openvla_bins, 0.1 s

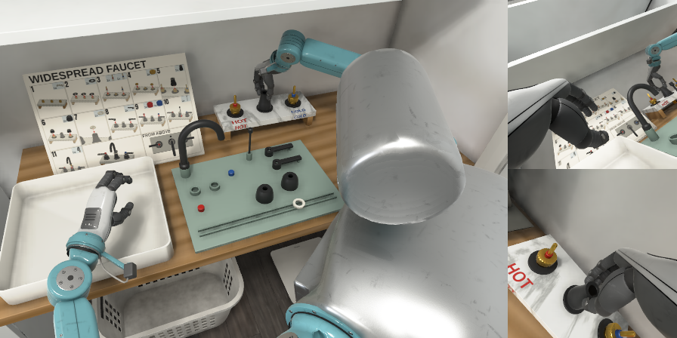R 32 -243 1115, -3 72 69, -47 -62 63, 24, tips 8 27 123, 22 63 125, 4 68 126. L -276 54 751, 15 -20 97, 7 98 20, 40, tips 15 -19 124, 21 -75 125, 4 -74 125. Base. Camera 709, 2 -73 -69

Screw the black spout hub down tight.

128 128 128 127 128 128 23 125 122 130 128 131 129 128 131 129 128 128 128 128 128 128 107 128 128 128 128 128 128 128 128 128 128 128 128
